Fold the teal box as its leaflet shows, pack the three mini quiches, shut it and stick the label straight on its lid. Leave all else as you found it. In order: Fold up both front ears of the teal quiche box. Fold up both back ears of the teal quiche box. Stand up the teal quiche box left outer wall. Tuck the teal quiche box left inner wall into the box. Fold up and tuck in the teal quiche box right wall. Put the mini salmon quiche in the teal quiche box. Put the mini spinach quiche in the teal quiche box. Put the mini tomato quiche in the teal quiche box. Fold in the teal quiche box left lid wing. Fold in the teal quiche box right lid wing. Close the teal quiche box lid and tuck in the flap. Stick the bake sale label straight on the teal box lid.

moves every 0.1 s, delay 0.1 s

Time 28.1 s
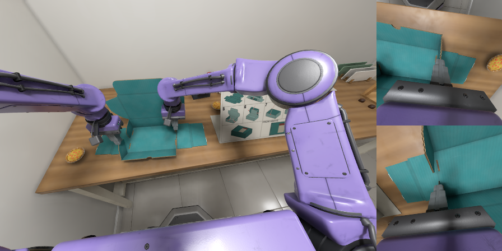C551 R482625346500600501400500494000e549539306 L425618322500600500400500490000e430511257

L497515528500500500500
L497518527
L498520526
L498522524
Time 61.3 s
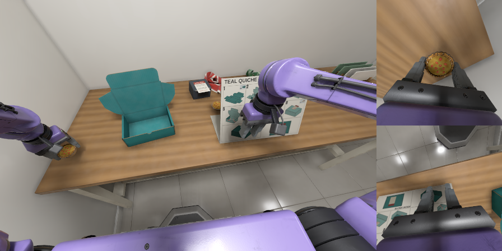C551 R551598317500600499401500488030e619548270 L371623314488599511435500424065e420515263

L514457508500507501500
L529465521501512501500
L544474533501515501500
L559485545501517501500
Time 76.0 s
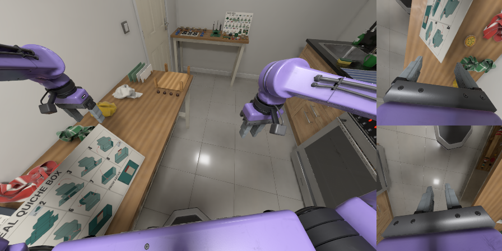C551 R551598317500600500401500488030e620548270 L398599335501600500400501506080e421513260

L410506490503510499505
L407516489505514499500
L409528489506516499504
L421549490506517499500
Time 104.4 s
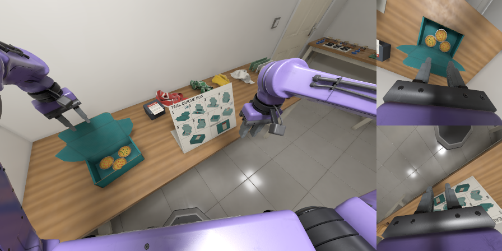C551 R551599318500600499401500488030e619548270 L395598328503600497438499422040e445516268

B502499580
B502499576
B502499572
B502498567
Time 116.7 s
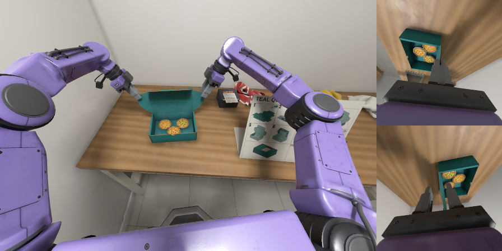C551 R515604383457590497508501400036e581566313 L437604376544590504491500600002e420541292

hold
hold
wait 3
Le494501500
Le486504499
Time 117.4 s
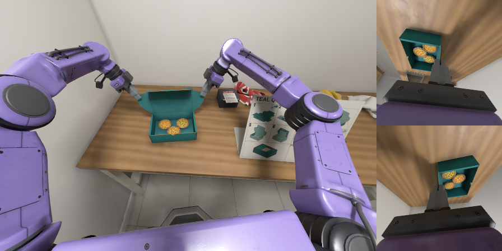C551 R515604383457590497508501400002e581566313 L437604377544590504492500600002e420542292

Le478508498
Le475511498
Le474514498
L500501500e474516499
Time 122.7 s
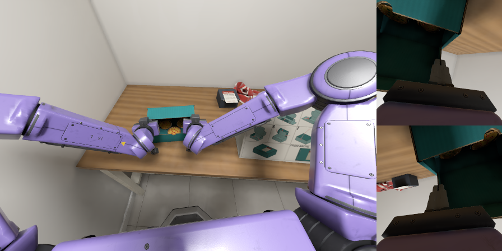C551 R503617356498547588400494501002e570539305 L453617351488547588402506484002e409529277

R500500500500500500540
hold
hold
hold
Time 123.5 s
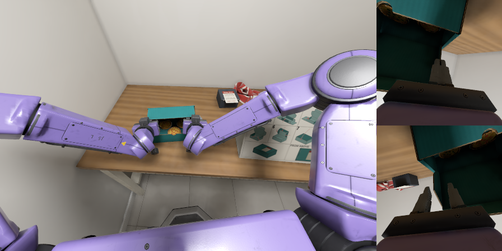C551 R504616354498547588400494501042e570539305 L453617351488547588401506484002e410529277

R512470487490473482500e563489467
R518464496486465476500e576490455
R519458500485460475503e573494450
R509452505485459475500e552493456
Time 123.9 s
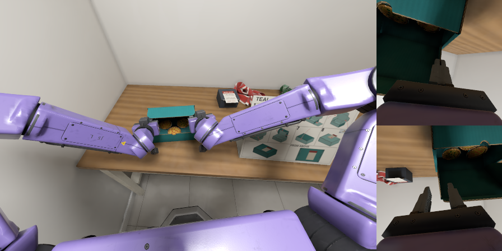C551 R508607349486558580404511475042e584534297 L453617351488547588401506484002e410529277

R494448510486459476510e528495473
R473453516486458475500e496495498
R453462521485457474511e467497523
R439478522484455473500e443503541
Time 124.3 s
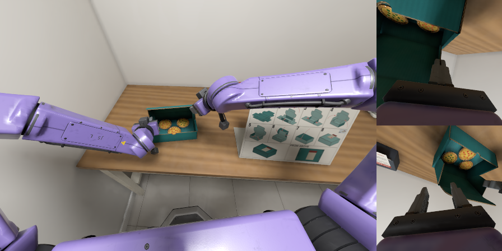C551 R506593353474575561428527436066e596532287 L452617352488547587402506483002e409529277

R431493521483455473511e427511549
R432509517483454474500e419520549
R436519514483455474503e413528544 L501501500
R445524512486462479500e419531534
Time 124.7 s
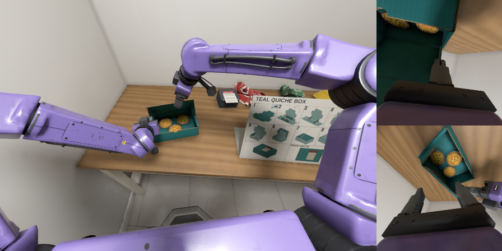C551 R487590359477591533474527407081e577534300 L452617352487547587402505483002e410528277

R453525511490472484500
R467525509495483491500
R479526507 L504501498499502499540
R488523508
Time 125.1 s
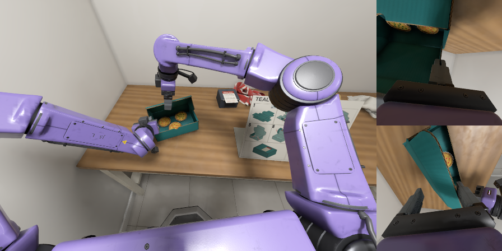C551 R474596361485598516510517402083e554542309 L451617353485546588402507480003e410529278

R494517507 L503501499
hold
L499500500
L500495492
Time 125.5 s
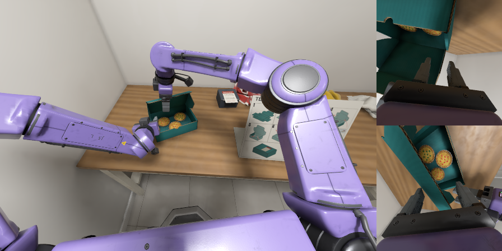C551 R472600363486597518509519402080e551545310 L453617352488547587402506483042e409529278

L501489481499501501504
L495487480491508504500
L486490487480517509503
L481494496475523510500
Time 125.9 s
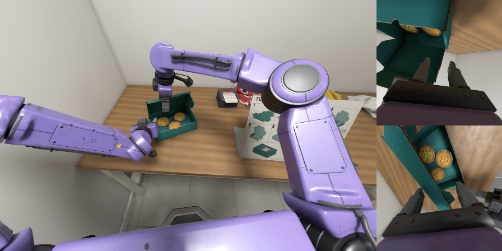C551 R471600362486597518509519402080e551544310 L452614346490550586401503486049e408526274

L482496501476523509500e491479458
L486497502480520507500e514475467
R500505502498500500500 L487497502482517507500e534472474
L487497503483516507504e534477481
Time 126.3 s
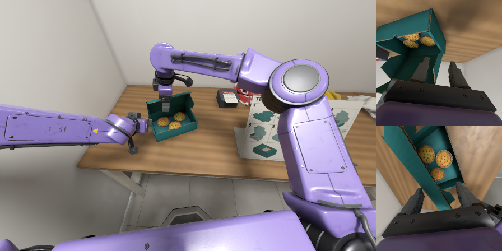C551 R472600363486597518509520402080e551544310 L447613346502570572401493510049e404520261

L487495505484516507500e507493490
L486496506484517507500e471514500
L485498505483517507500e449529507
L484500503481518507503e448536511
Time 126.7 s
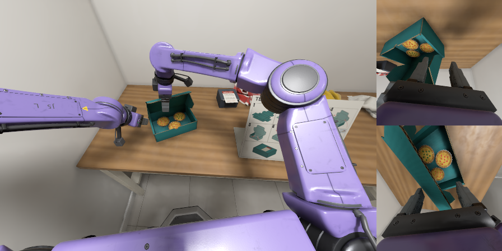C551 R471600363486597518509519402080e550545310 L442611347506581558404488527053e408516256

L480503504476522509500
L477507506470528512504
L475513510464532514500
L477518513461535515511
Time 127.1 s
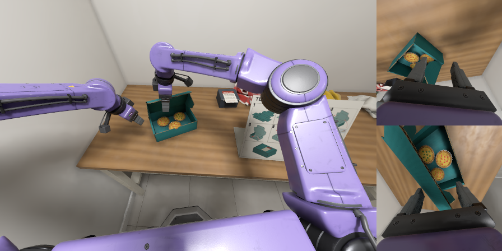C551 R472600363486597518509519402080e551545310 L436612348507594534415488551060e394527262

L489522515471537508500
L506525516487539498511
L519526517500539488500
L525527517508539482512e477543513
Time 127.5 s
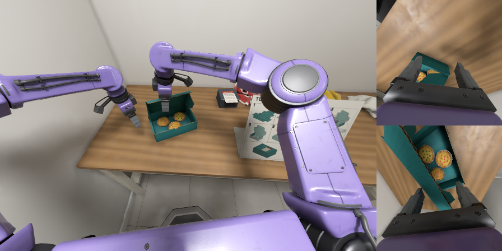C551 R471600362486597518509519402080e550544309 L434618352507600504442501581082e397537277

L527527518510538479500
L528527518511537478500
L522521514510529482500
L514513509507518488500
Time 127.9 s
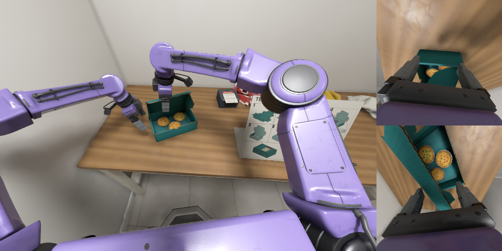C551 R471600363486597518509519402080e551545310 L442627357530595505479501598094e391550282

hold
R500505501
hold
hold
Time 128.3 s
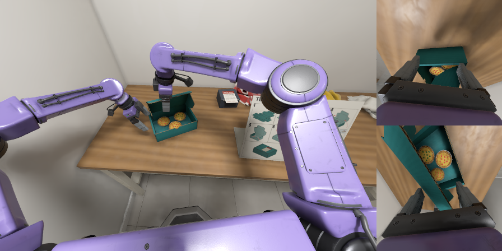C551 R472600363487597518509519402080e551545310 L444629359537593506489498599094e389556283

hold
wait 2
Le507490502
Le512482502
Le516477502
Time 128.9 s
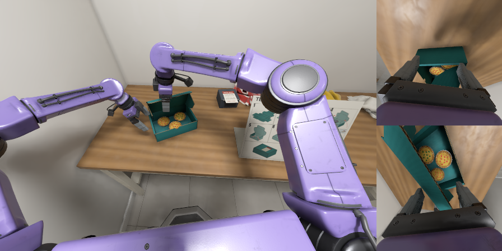C551 R472600363487597518509519402080e551545310 L444629359537593506489498599094e389556283

Le516478502
hold
hold
hold
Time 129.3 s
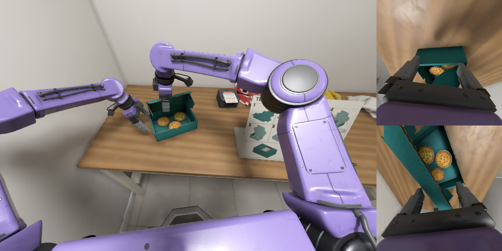C551 R472600363487597518509519402080e551545310 L444629359537593506489498599094e393549283

hold
hold
L500497489
R500503501 L497492477501500500493
R500496501 L497485473502492499500
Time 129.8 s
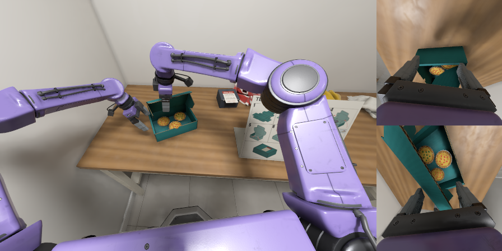C551 R472600363487597518509519402080e551544310 L444629358537593506489498599094e394548283

R500486501 L497478477504481498493
R499467501 L496473482506472498500
R499451500e493487492 L497469484507468497492
R498450500501499501500e492488492 L497465484507466497500
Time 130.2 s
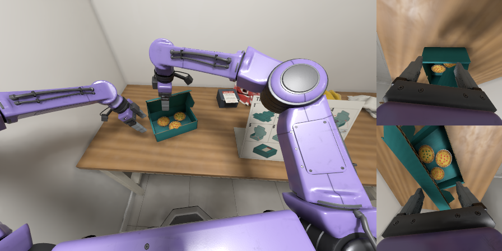C551 R472597362486598516509518402080e550543308 L443623351536592515474495597080e389541272

R497459501502497502493e494492494 L497463485507465497493
R493467505505492505500e499495497 L496461491507465497500
R489471509508487508463e505498500 L495460498507465498493
R484474514510483510500 L495462508507465498500
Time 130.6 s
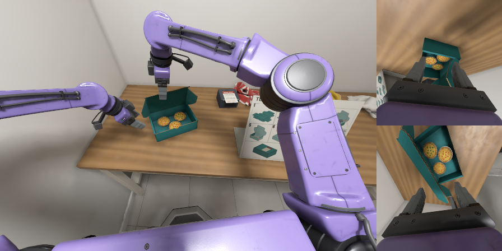C551 R470583363484597518512520403073e548540307 L442612347530589534441489580065e391528260

R480479516511481511460 L495464515507466498492
R478485518512480512464 L496469521506468498500
R478491518512481512500 L496474522506473498500
R484495513509486509500 L497482518504481498500
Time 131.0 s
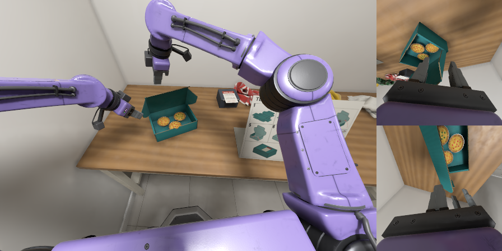C551 R465576367470592523527532409000e549542308 L440601350517585549417486553050e405516253

R491498508
hold
hold
hold
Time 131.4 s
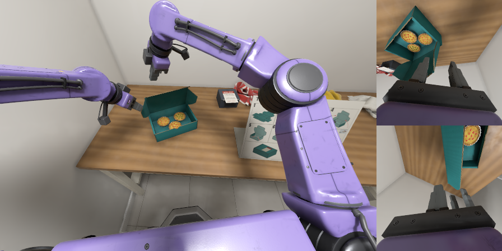C551 R461575370460588526535541415000e550544309 L440597354509583554409486538050e413512252

hold
L500500500
hold
R501500499500499500500
hold
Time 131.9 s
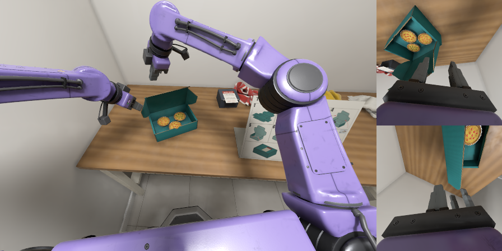C551 R461575370460588526535541416000e550544309 L440596354509583554409485538050e414512252

hold
hold
Le496501501
Le487506502
Le475511503
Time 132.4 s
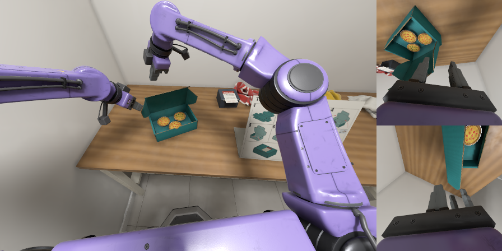C551 R461575370459588526535541416000e550544309 L440596354509583554409485538050e414512252

L500501500e465517505
L500500500e459522506
Le456527508
Le455532509
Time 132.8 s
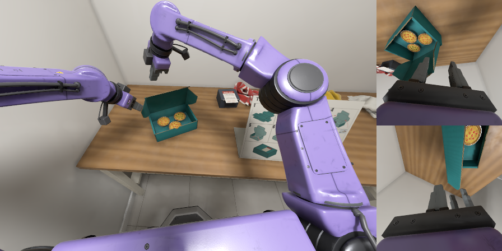C551 R461575370459588526535541416000e551544309 L440597354509584554409486538050e405516253

Le462531509
hold
L499499501
hold
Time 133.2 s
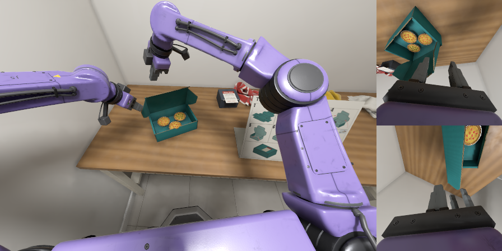C551 R461575370459588526535541416000e551544309 L440597354509583554409485538050e393525256

hold
hold
hold
L504507499504494501500
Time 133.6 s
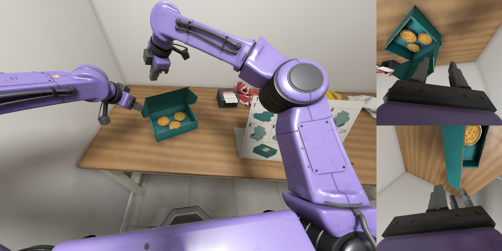C551 R461575370459588526535541416000e550544309 L440597354509583554409485538050e392526256

L509514497507489501500e527480501
L514520495510485501500e544471502
L516523495511484500500e552471505
L512525502508488500500e547480512
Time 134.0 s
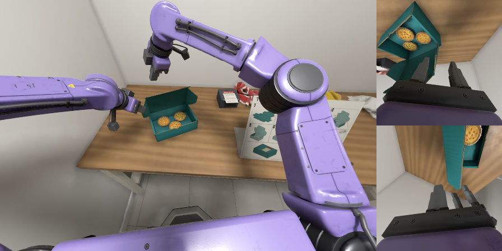C551 R461575370459588526535541416000e551544309 L442601353502579561405482527050e398522256

L506526510505493500486
L502522514
L499517513
hold
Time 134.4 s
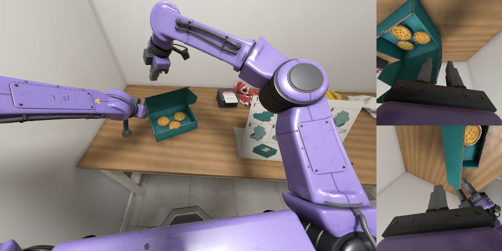C551 R461575370459588526535541416000e550544309 L444608356497576565404481518036e410517261

L500504503500500500464
hold
hold
hold
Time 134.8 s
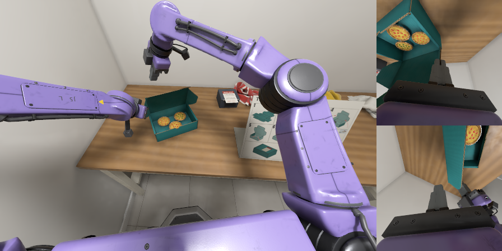C551 R461575370459588526535541416000e550544309 L444610357497576565403481518002e411518263

hold
hold
R500500500 L500499501499501500500
R499502504 L496496505494506500500
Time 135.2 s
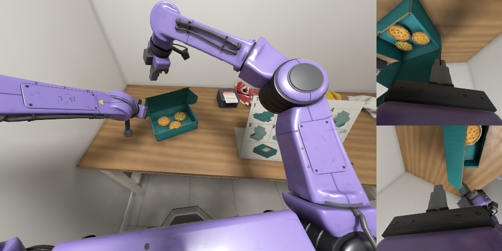C551 R461575370459588526535541416000e551544309 L444610357497576565403481518002e411518263

R498505509 L492492511488511499500
R497507514 L488490516484516498500
R496509516 L485490517483518496500
R496512512500499500500 L488492513488515496500
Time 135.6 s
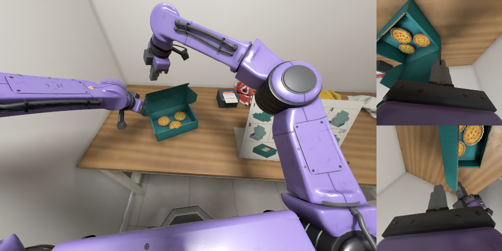C551 R460576373459588526535541416000e549545309 L442607361504583555406485530002e403523265

R496516505
R499515498 L498496502498504499500
R501513493
R503511489
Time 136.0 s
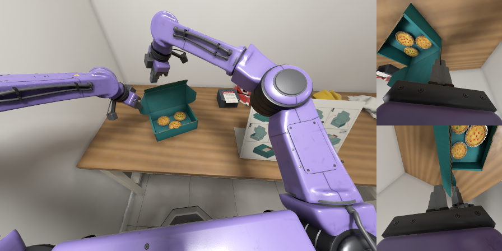C551 R459581374459588525536541416000e547548310 L440606363512588547409490541002e395531267

R505512486e518501503
R506516485
R507519485 L500499500501500499500
R506524486
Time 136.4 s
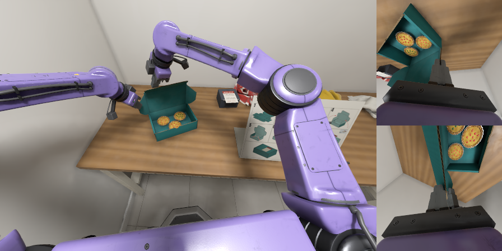C551 R461585371459588525536541416000e552547311 L440606363512588547409490541002e395531267

R505528488
R503531493
R501532498
R499531503
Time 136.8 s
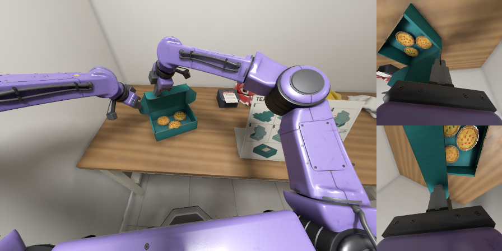C551 R462593368459587526536542416000e557548311 L440606363512587547409490541002e394531267

R497529506
R497522507
hold
R502499498e501502501
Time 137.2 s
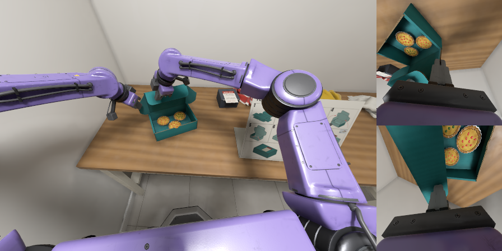C551 R461600369459587526536542417000e557551313 L440606363512587548409490541002e394531267

R505482492
R506466491 L501498500500500499500
R507457495
R511454503
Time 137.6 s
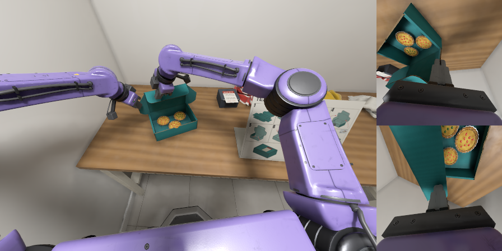C551 R462595368459588525536541416000e558550312 L440606363512588547409490541002e395531267

R520456511499502501500 L500499499
R535463521496508503500e516493497
R551471528493517505500e525496497
R565480534490525507500e533499497
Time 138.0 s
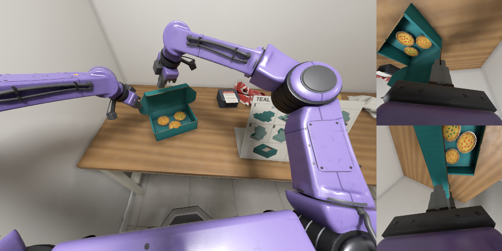C551 R469582371459588525532540414000e560546310 L440606363512587547409491541002e395531267

R575488538488530509517e538501496
R580496539486533510500e540504495
R580505536486534510533e539507495
R571521527486534510500
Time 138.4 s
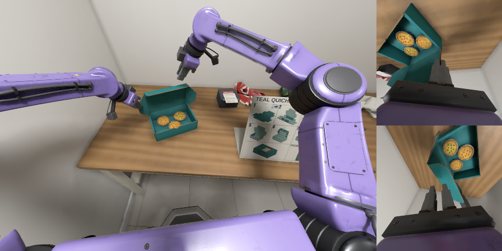C551 R491579383459587527501530405031e570546309 L440606363512587547409491541002e394531267

R559536516486534510507
R539547503487531509500
R522548494489527508500
R509536491492519506500
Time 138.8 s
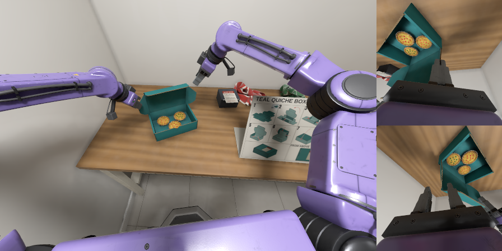C551 R508589388459587529465514408040e582549307 L439606363512587547409491541002e394531267

R503521493
hold
hold
hold
